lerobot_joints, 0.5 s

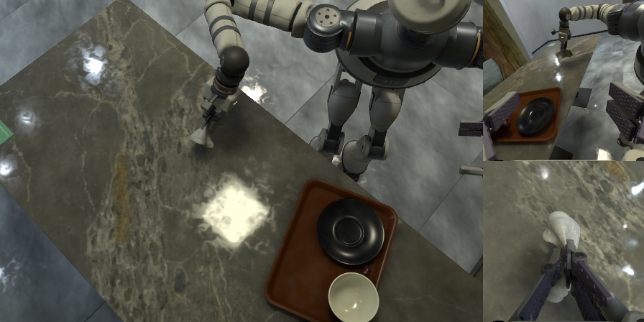R joints 110 108 110 130 81 92 46, 301 -488 100, 28 -27 -92, -45 -89 12, 3. L joints 153 71 63 115 -11 -56 91, 352 113 254, -6 -95 -32, -95 15 -28, 120. Torso joints 364. Camera 822 -313 1136, -38 -6 -92, -16 99 0
{"right_j1.pos": 110.3, "right_j2.pos": 107.7, "right_j3.pos": 110.2, "right_j4.pos": 129.9, "right_j5.pos": 80.5, "right_j6.pos": 92.3, "right_j7.pos": 46.5, "right_grip.pos": 3, "left_j1.pos": 152.9, "left_j2.pos": 71.4, "left_j3.pos": 63.1, "left_j4.pos": 115.2, "left_j5.pos": -10.8, "left_j6.pos": -56.1, "left_j7.pos": 91.2, "left_grip.pos": 100, "t1.pos": 363.7}

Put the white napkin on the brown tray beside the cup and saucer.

{"right_j1.pos": 112.0, "right_j2.pos": 80.4, "right_j3.pos": 112.2, "right_j4.pos": 122.4, "right_j5.pos": 75.8, "right_j6.pos": 103.0, "right_j7.pos": 59.9, "right_grip.pos": 0, "left_j1.pos": 152.9, "left_j2.pos": 71.5, "left_j3.pos": 63.1, "left_j4.pos": 115.2, "left_j5.pos": -10.8, "left_j6.pos": -56.2, "left_j7.pos": 91.2, "left_grip.pos": 100, "t1.pos": 363.6}
